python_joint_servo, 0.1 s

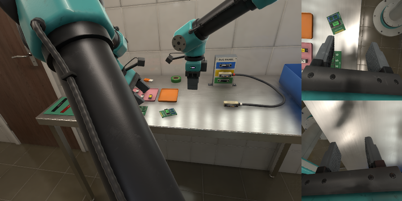R joints -30 46 89 -21 57 -21, 634 29 142, 0 -1 -100, 91 -42 0, 50. L joints 3 34 89 21 67 50, 606 243 141, -13 -63 -76, -89 41 -19, 64. Camera 29 258 473, 84 -7 -53, -14 -99 -10
right.servo_j([-0.531, 0.804, 1.556, -0.363, 1.000, -0.370])
right.gripper.move(0.050)
left.servo_j([0.055, 0.600, 1.560, 0.363, 1.162, 0.869])
left.gripper.move(0.064)

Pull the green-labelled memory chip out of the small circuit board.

right.servo_j([-0.549, 0.858, 1.514, -0.361, 0.993, -0.482])
left.servo_j([0.073, 0.651, 1.539, 0.483, 1.137, 0.903])
